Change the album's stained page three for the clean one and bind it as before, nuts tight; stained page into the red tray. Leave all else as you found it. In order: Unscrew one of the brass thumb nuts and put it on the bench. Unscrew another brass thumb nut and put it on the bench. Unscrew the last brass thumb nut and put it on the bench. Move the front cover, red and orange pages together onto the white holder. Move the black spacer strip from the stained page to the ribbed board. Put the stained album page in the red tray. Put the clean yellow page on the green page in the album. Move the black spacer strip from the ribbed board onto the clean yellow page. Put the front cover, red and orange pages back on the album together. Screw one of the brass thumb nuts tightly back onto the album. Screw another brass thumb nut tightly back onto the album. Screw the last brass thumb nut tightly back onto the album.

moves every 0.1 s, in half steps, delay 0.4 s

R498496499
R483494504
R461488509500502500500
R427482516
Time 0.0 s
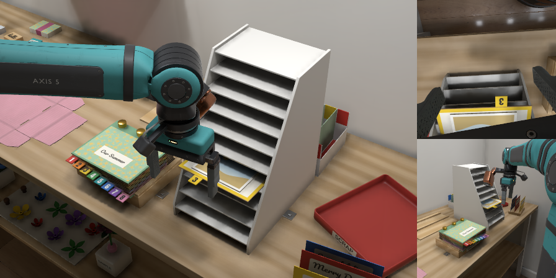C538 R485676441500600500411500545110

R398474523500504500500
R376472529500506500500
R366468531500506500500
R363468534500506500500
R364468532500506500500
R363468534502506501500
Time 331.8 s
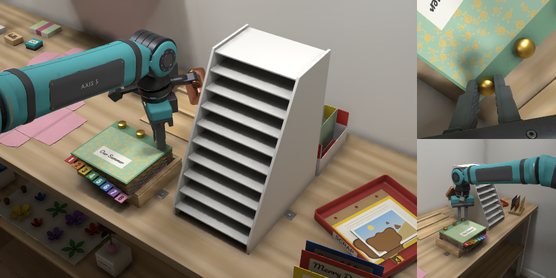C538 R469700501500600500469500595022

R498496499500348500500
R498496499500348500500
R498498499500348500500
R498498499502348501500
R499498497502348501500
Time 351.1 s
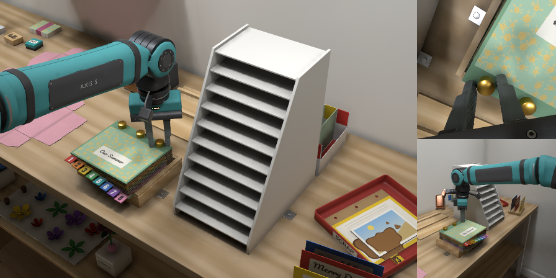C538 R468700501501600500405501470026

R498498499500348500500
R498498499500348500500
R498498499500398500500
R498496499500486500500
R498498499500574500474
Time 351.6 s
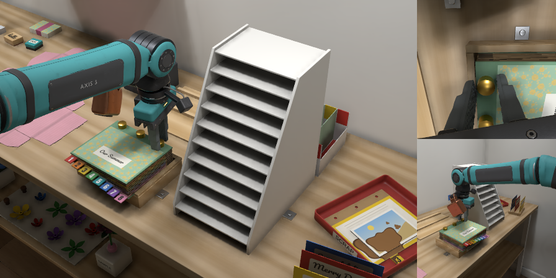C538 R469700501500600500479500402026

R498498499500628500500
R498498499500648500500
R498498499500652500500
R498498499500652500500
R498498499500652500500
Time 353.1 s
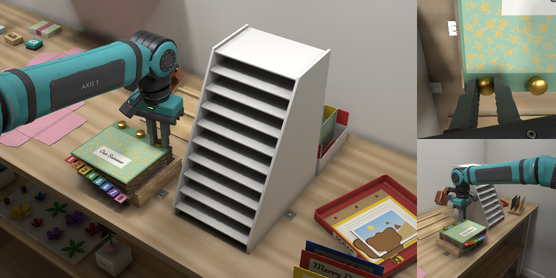C538 R469700501500600500420500559019

R498498499500426500510
R498498499500372500507
R498496499500352500500
R498496499500348500500
R498496499500348500500
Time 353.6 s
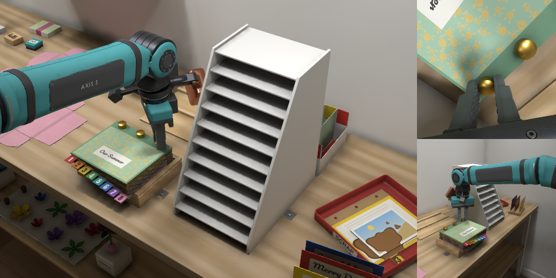C538 R469700501500600500464500593021

R498498499500348500500
R499498497502348501500
R499496497502348501500
R499496497500348500500
R498496499500348500500
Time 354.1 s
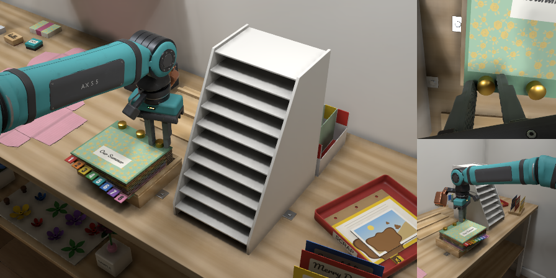C538 R469700501500600500402500521026

R498498499500348500500
R498498499500348500500
R498498499500348500500
R498498499498348499500
R498498499498374499500
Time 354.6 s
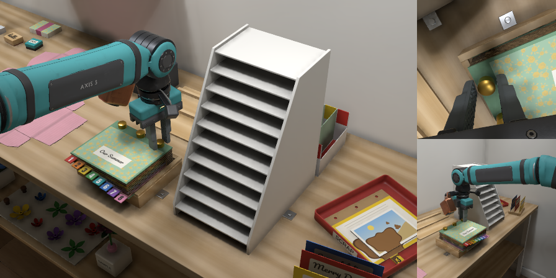C538 R469700501500600500441501419026

R498498499498418499500
hold
hold
R498496499500498500500
hold
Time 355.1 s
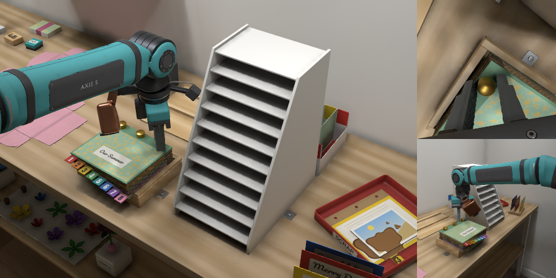C538 R469700501500600500530500405026

hold
R498498499500546500474
R498498499500594500500
R498498499500634500500
R498498499500648500500
R498498499500650500500
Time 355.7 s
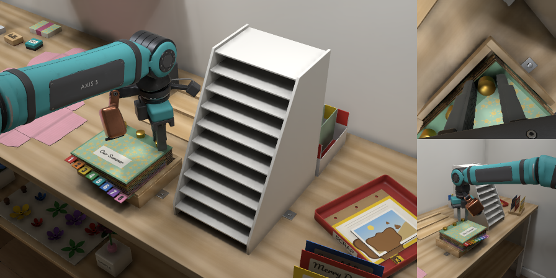C538 R469700501500600500532500405023

R498498499500652500500
R498498499500652500500
R498498499500652500500
R498498499501652498500
R498498499501652498500
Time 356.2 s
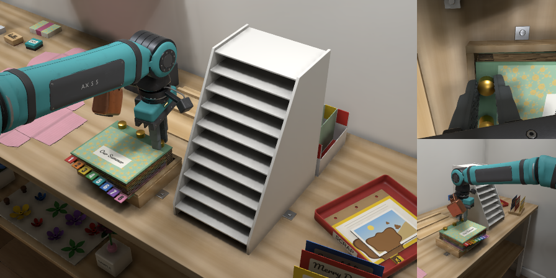C538 R469700501500600500449500414020

R498498499501652498500
R498498499501652498500
R498498499501652498500
R498498499501652498500
R498498499499652497500
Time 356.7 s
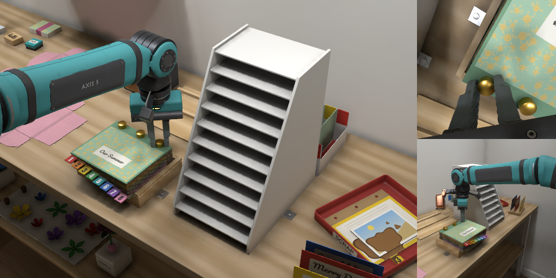C538 R469700501500600500400500501020

R498498499498636499500
R498498499498560499500
R498498499500468500510
R498498499501394498506
R498498499501360498500
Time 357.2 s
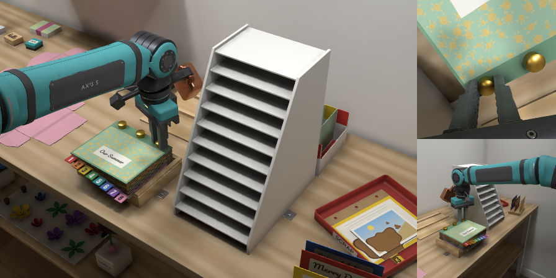C538 R469700501500600500450500587020

R499496497500350500500
R499496497500348500500
R499496497500348500500
R498496499500348500500
R498496499500348500500
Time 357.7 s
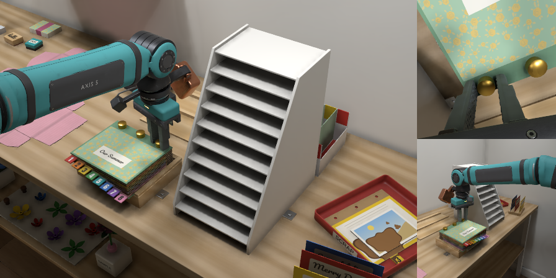C538 R469700501500600500426500567026

R498498499500348500500
R498498499500348500500
R498498499500348500500
R498498499500348500500
R498498499499348502500
